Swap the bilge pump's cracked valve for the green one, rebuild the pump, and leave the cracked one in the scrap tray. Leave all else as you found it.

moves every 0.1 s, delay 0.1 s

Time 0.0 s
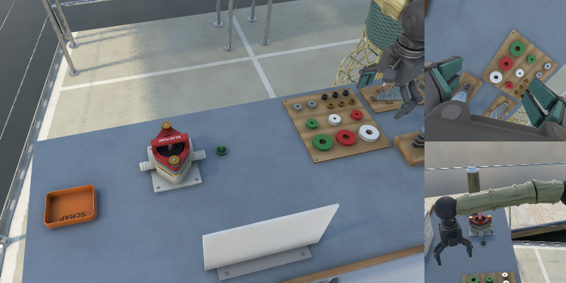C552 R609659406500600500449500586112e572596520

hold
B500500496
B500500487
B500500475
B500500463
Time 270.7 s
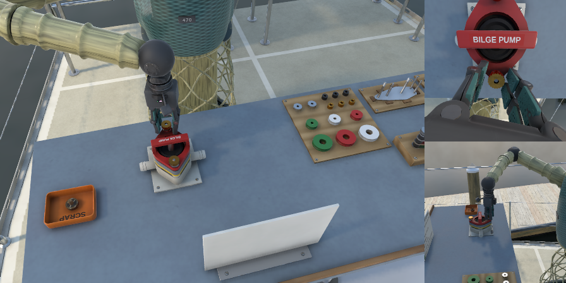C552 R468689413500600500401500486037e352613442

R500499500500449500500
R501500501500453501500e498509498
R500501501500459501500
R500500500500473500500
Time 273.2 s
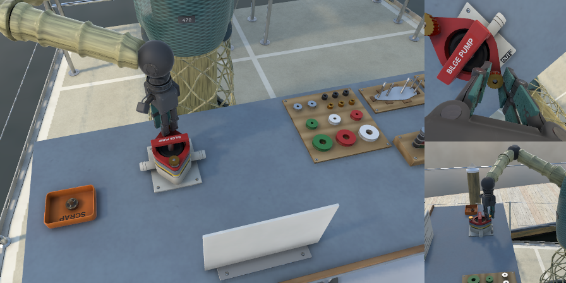C552 R467689413500600500454500589025e354606444

R502500500499552500500e504491501
R502500500500551500500
R502500500499552499500
R502500500499552499500
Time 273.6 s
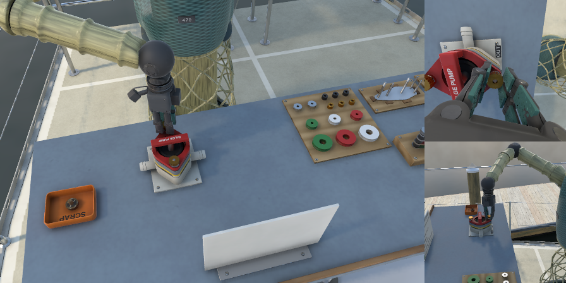C552 R467689413499600500530500595025e356602444

R502500500500552500500e505491501
R502500500500552500500
R502500500499551500500
R502500500499552500500
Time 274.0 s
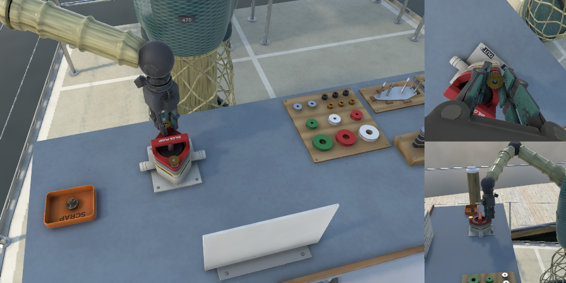C552 R468689413499600501589500546025e358597445

R502500499499551500500e504489503
R502500499499551500500
R501500499499552500500
R501500500500551500500
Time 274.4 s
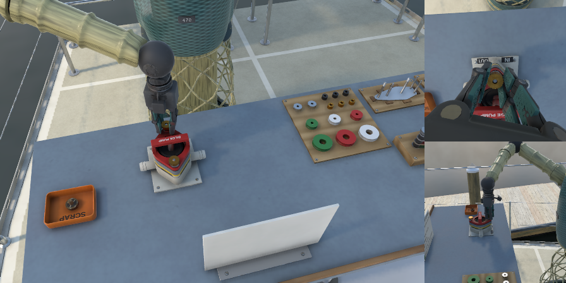C552 R468689413500600501596500471025e360591447

R501500500500550500500e506486504
R501500500499544500500
R501500500499537500500
R501500500500521500500
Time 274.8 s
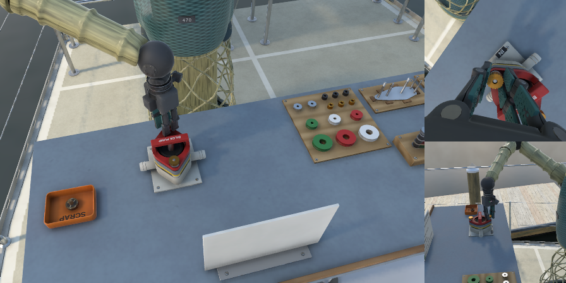C552 R468689413500600501553500415025e363585449

R501500500500507500500
hold
hold
R501500500500500500512
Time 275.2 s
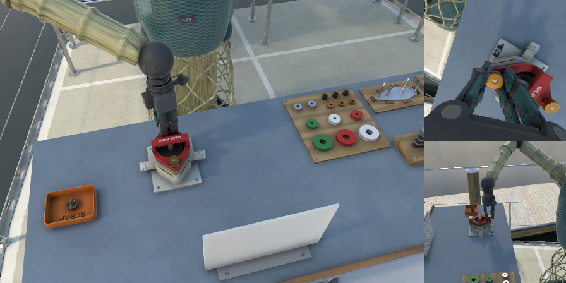C552 R468689413500600501542501409025e363584449

hold
hold
hold
R500500500500491500500
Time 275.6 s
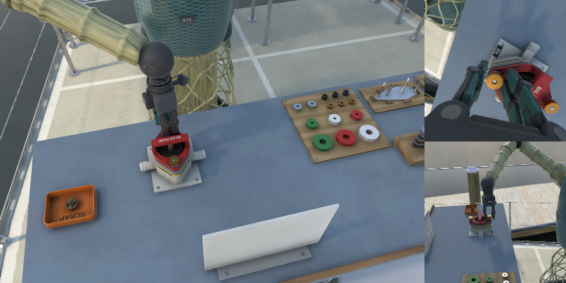C552 R468689413500600501542501409037e363584449

R500500500500477500500
R500500500500464500500e493514496
R500500500500455500500
R500500500500451500500
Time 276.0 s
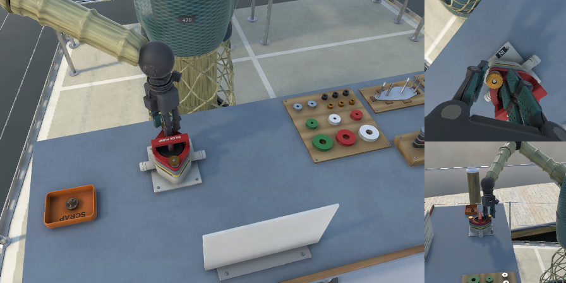C552 R468689413500600501581500441037e361589447

R500500500500449500500
R501500501500449500500e492515496
R500500501500449500500
R500500500500449500500
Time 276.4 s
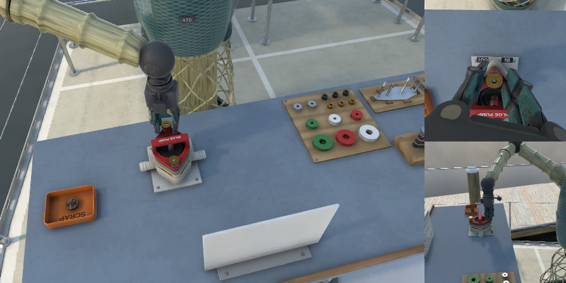C552 R468689413500600501599500514037e358595446

R500500500500449500500
R501500500500449500500e495514497
R501500500500449500500
R500500500500449500500
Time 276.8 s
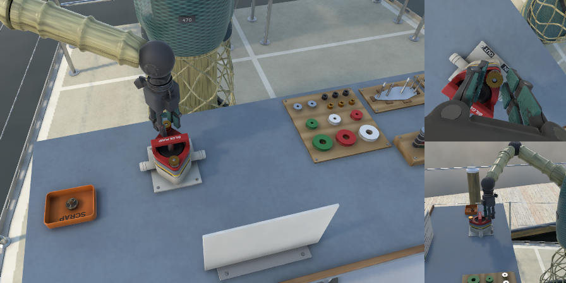C552 R468689413500600500560500580037e356601445

R500500500500449500500
R500500500500449500500e497513497
R500500500500450500500
R500500500500449500500
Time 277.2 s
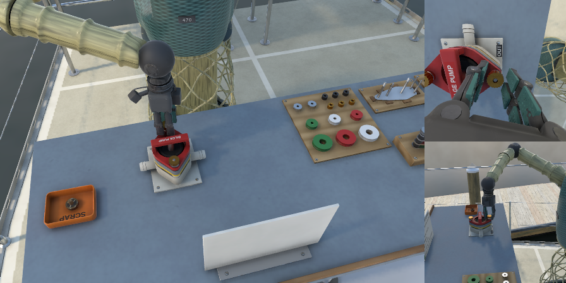C552 R468689413500600500488500599037e354606444

R501500501500449501500
R501500501500449501500e498511497
R501500500500448500500
R500500500500449500500
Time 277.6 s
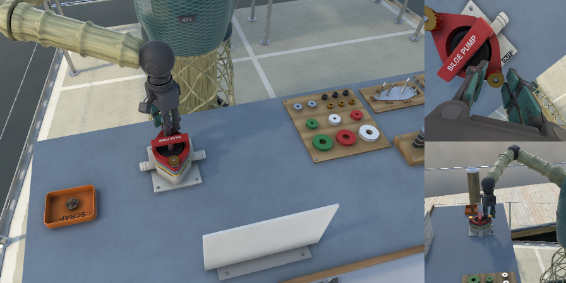C552 R468689413500600499421500562037e353610443

R500500500500449500500
R501499500500449500500e498510499
R501500500500449500500
R500501500500449501500
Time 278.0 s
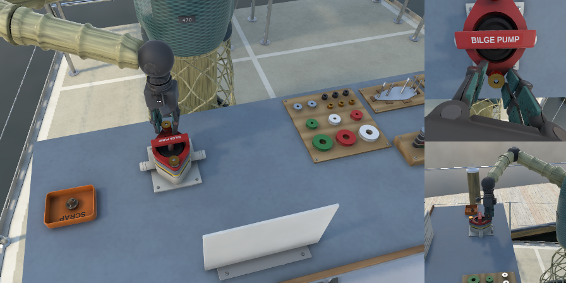C552 R468689413501600500401501488037e352614442

R500499500500450501500e499508498
R501499501500453500500
R500500500500459500500
R500500500500471500500
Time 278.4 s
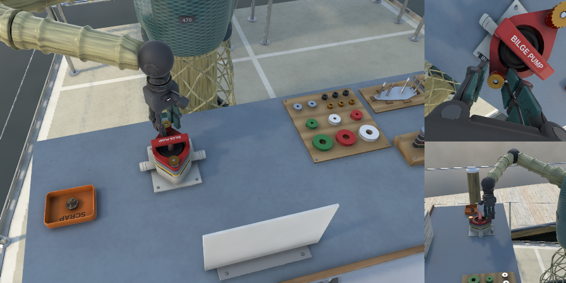C552 R468689413501600500432500427037e352617442

R501500500500487500500
hold
hold
R500500501500500500463
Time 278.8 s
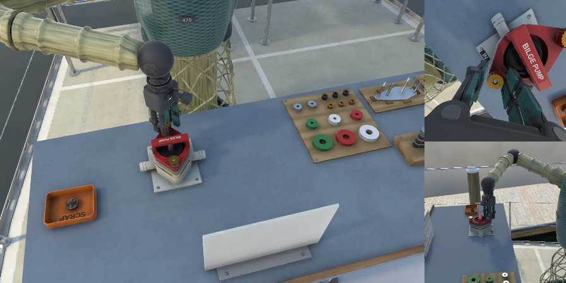C552 R468689413501600500441500419037e352617442

hold
hold
hold
hold
hold
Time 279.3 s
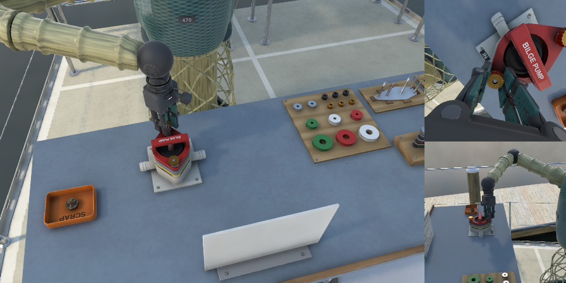C552 R468689413501600500441500419025e352617442

R501500501500515500500
R501500501500532500500e501498500
R501500501500542500500
R501500501500548500500
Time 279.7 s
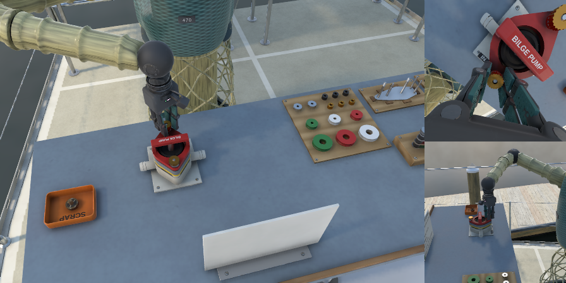C552 R468689413500600500414500449025e352616442

R501500501500550500500
R501500501500552500500e501493501
R501500501500552500500
R502500501500551500500
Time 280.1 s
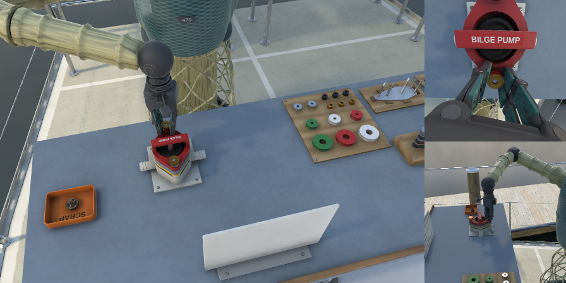C552 R468689413500600500403500523025e353612443

R502500501500552500500e502492501
R502500501500551500500
R502500501500551500500
R502500501500552500500e502492501
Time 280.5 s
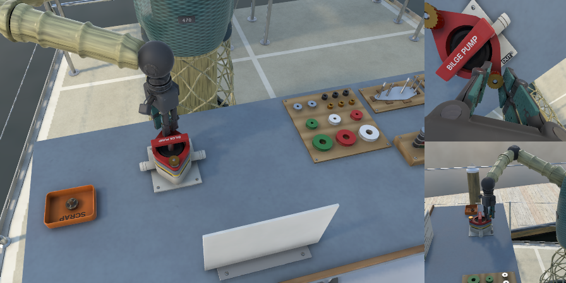C552 R467689413499600500446500584025e354608443

R502500500499552500500
R502500500499552500500
R502500500499551500500
R502500500499551500500e502490502
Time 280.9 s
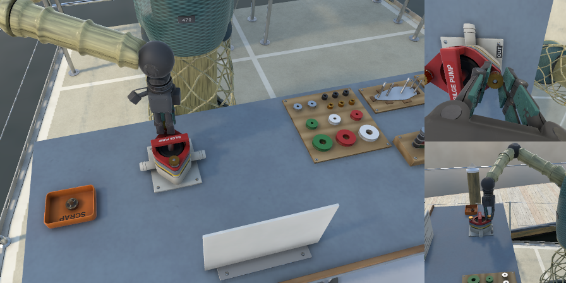C552 R467689413499600500521500598025e355603444

R502500500499552500500
R502500500499552500500
R502500500499552500500e504489502
R502500500499552500500
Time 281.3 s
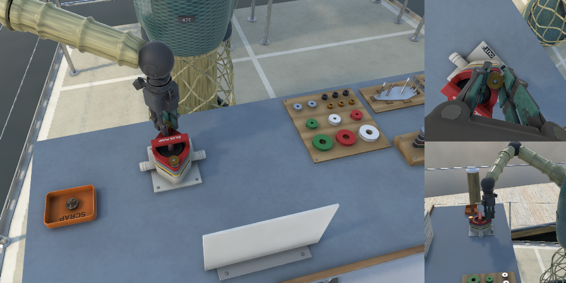C552 R467689413500600501584500555025e357599445

R502500500499552500500
R502500500499552500500
R502500500499551500500e505488503
R502500500500551500500
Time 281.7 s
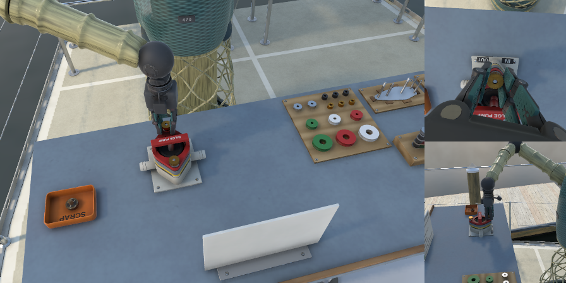C552 R468690413500600501598500480025e359593446

R501500500500551500500
R501500500500550500500
R501500500500545500500e506487504
R501500500500537500500
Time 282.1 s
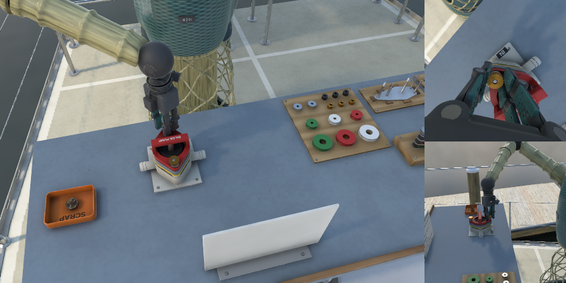C552 R468690413500600501559500419025e361587448

R501500500500521500500
R501500500500507500500
hold
hold
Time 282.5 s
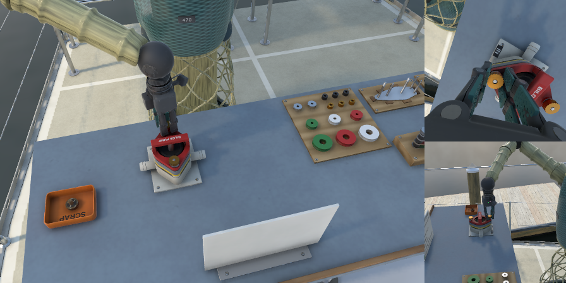C552 R468690413500600501542500409025e363585449

R501500500500499500512
hold
R501500500500500500500
hold
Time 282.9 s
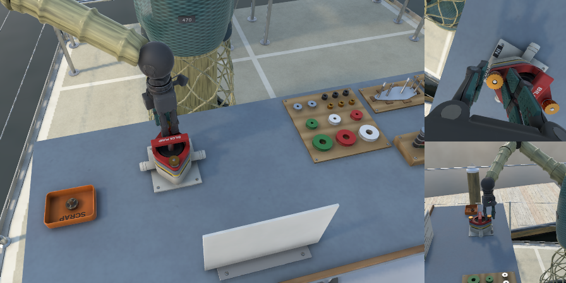C552 R468690413500600501543500410037e363585448

R500499500500498500500
R500499500500485500500
R500500500500470500500e494513496
R500501500500459500500
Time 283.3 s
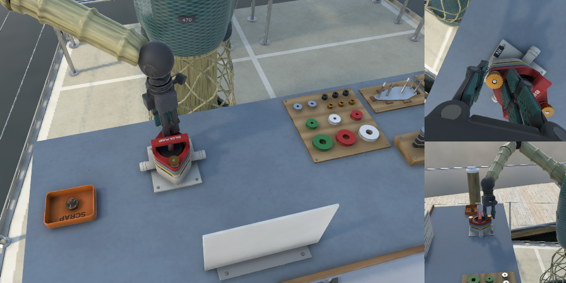C552 R468689413500600501562500422037e361588448

R500501500500453500500
R500500501500449500500
R501499501500449500500
R500500500500449500500e494515496
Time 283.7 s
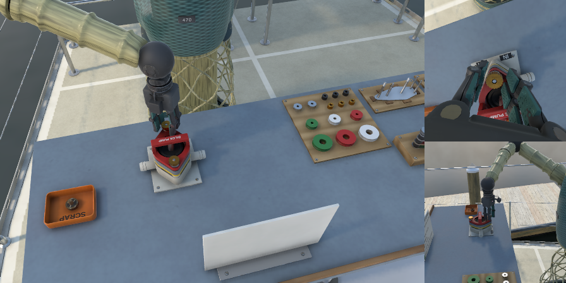C552 R468689413500600501599500485037e359593446

R500500500500449500500
R500500500500449500500
R501500500500449500500e496513497
R501500500500449500500
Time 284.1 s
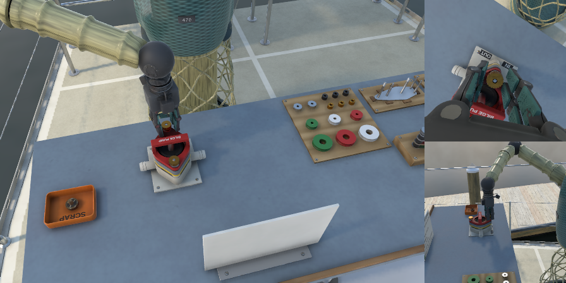C552 R468689413500600500581500559037e357599445

R500500500500450500500
R500500500500449500500
R500500501500449500500e497513497
R500500501500449500500
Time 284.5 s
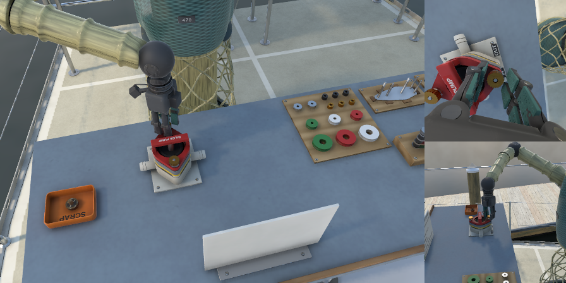C552 R468690413500600500517500599037e355604444

R500500500500449500500
R501500500500449500500
R501500500500449500500e498511498
R501500500500449501500
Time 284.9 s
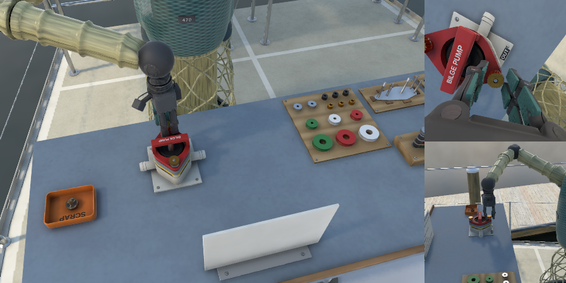C552 R468689413500600500443500582037e354608443

R500500500500449500500
R500499500500449500500e496510499
R500500500500449500500
R501500500500450500500
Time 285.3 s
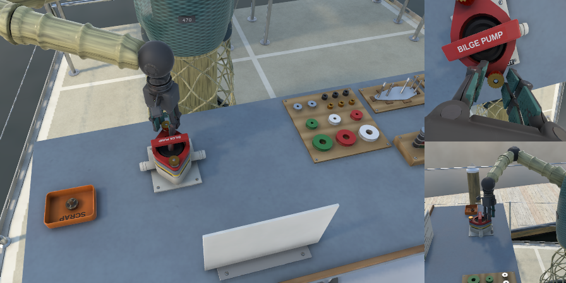C552 R468689413500600500402500518037e353612442

R501500500500449500500
R500500501500449500500e499511498
R500500501500450500500
R500500500500456500500
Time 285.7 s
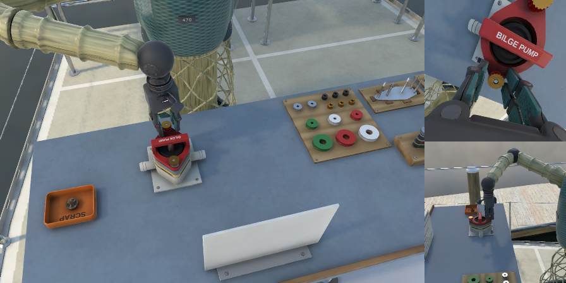C552 R468690413501600500416501445037e352616442

R501499500500463500500
R501500500500479501500
hold
R500500500
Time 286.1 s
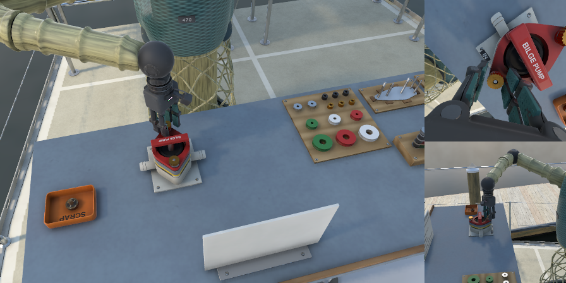C552 R468690413500600500440500420037e352617442

R500499501500500500463
hold
hold
hold
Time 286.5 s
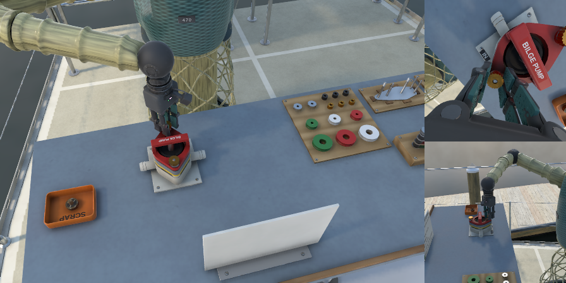C552 R468689413500600500441500420025e352617442

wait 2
R501500500500515500500
R501500500500532499500e499499501
R501500500499542499500
R501500501499548500500
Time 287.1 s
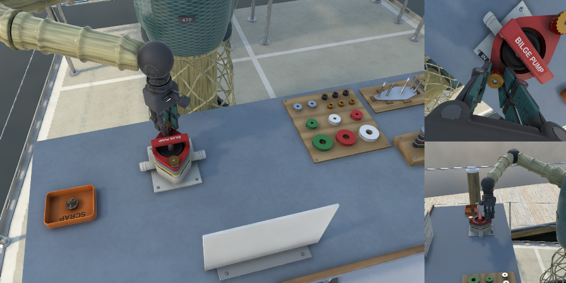C552 R468689413500600500419500442025e352616442

R501500501500551500500e502493501
R501500501500551500500
R502500501500551500500
R502500501500551500500e501492501
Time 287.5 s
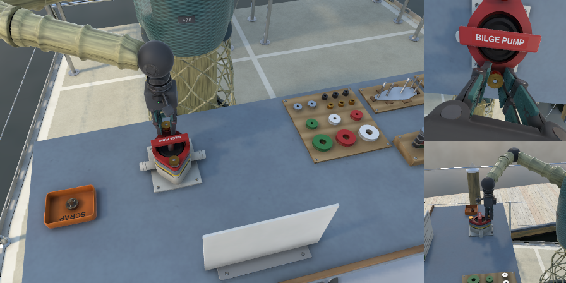C552 R468689413500600500401500514025e353612443

R502500501500551500500
R502500501499551500500
R502500501499551500500e502493501
R502500500500551499500
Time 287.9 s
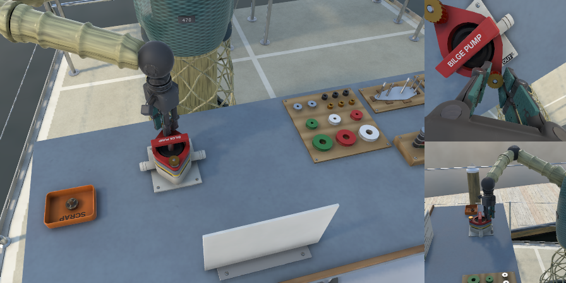C552 R467689413499600500440500580025e354608443

R502500500500551499500
R502500500499550500500
R502500500499550500500e503491501
R502500500499551500500
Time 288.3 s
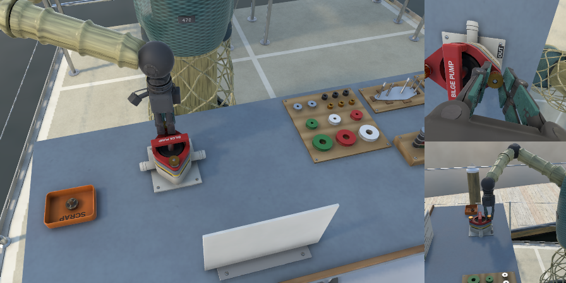C552 R467690413499600500512500599025e355604444

R502500500499552500500
R502500500499551500500
R502500500499551500500e504490502
R502500500499551500500
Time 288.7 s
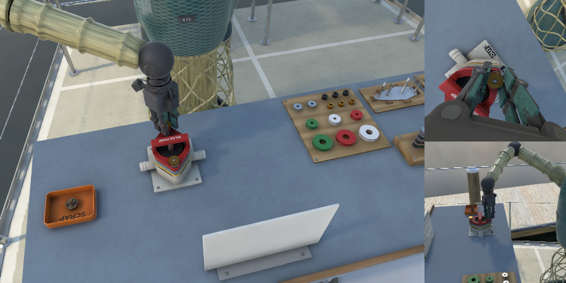C552 R468690413500600501579500562025e356600445

R502500500499551500500
R502500500499551500500
R502501500499550500500e506488503
R502501500500551500500
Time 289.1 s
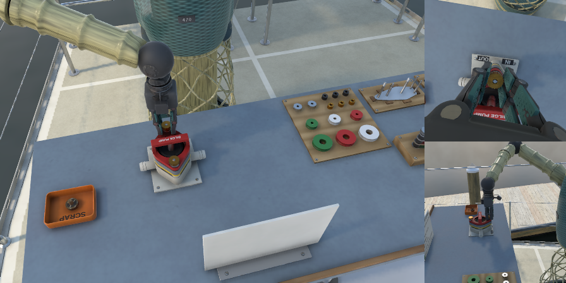C552 R468690413500600501599500489025e358594446

R501501500500551500500
R501501500500550500500e507486503
R501501500500545500500
R501501500500536500500
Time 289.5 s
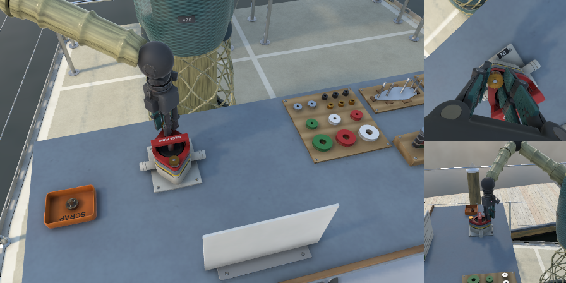C552 R468690413500600500564500423025e361588448

R501500500500520500500
R501500500500507500500
hold
hold
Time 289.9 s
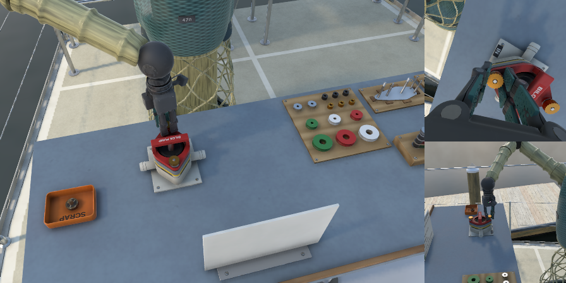C552 R468690413500600500542500409025e362586448

R501500500500500500512
hold
hold
hold
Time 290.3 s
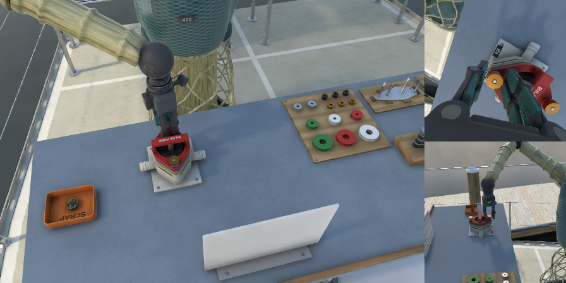C552 R468690413500600500542500409037e362586448

R500500500500491500500
R500500500500477500500e496510497
R500500500500465500500
R500500500500455500500
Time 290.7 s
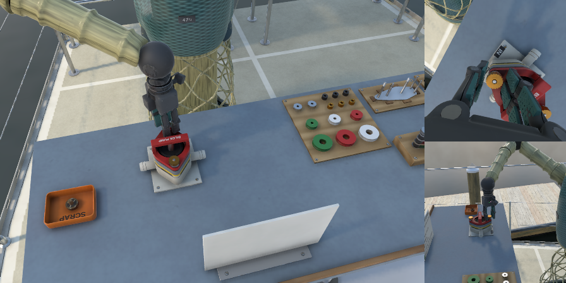C552 R468690413500600501568500427037e361589447

R501500501500451500500
R501500501500450500500e494515496
R500500500500449500500
R499500500500449500500
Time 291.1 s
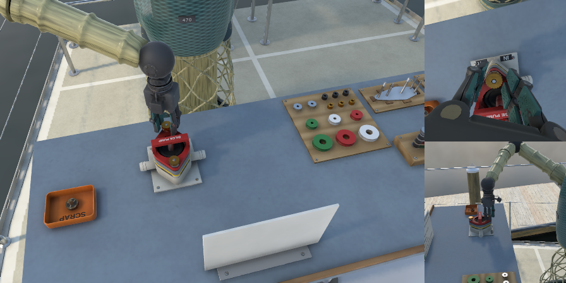C552 R468690413500600501600500494037e358595446

R500500500500449500500e496515496
R501500500500449500500
R501501500500449500500
R500500500500450500500
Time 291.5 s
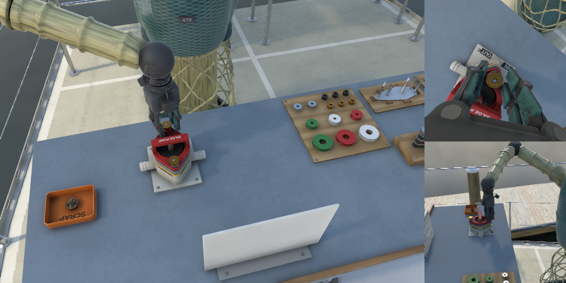C552 R468690413500600500575500566037e356600445

R500500500500449500500e497513497
R501499500500449500500
R500500500500450500500
R500500500500449500500
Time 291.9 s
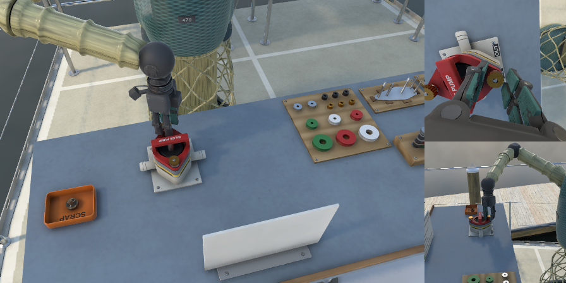C552 R468690413500600500509500600037e355605444

R500500501500449500500e497511498
R501500501500449500500
R501500500500449500500
R501500500500449500500e498510498
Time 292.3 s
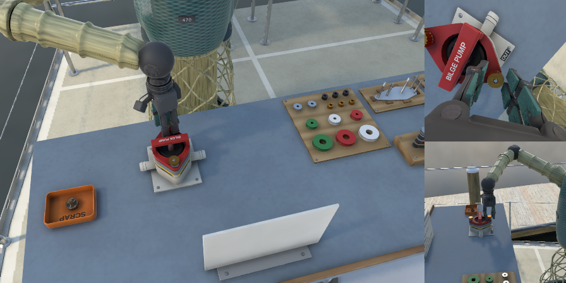C552 R468690413500600500436500577037e354609443

R500500500500450500500
R500500500500450500500
R500500500500449500500e497509499
R500500500500449500500
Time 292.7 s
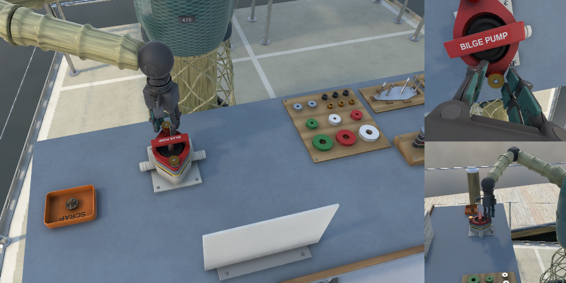C552 R468690413501600500401501511037e352613442

R500500500500449500500
R501499500499449500500e500509498
R501500501499453501500
R500500501500460501500
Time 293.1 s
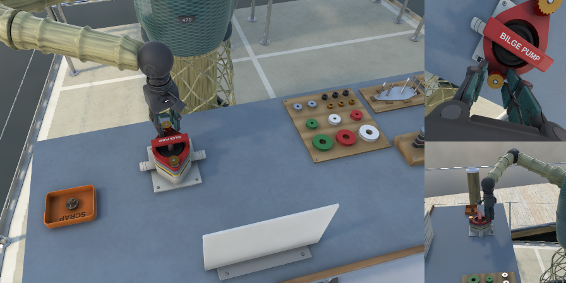C552 R468690413500600500420500440037e352617442

R501500500500471500500
R501500500500487500500
R500500500
hold
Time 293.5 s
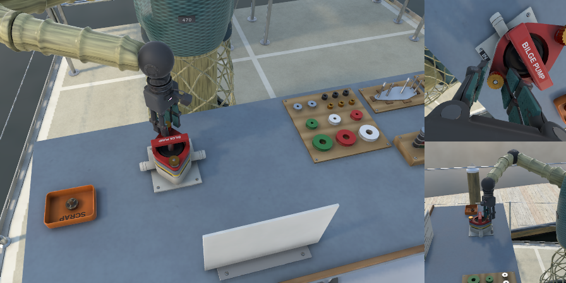C552 R468690413500600500439500421037e352617442

R500500500500500500463
hold
hold
hold
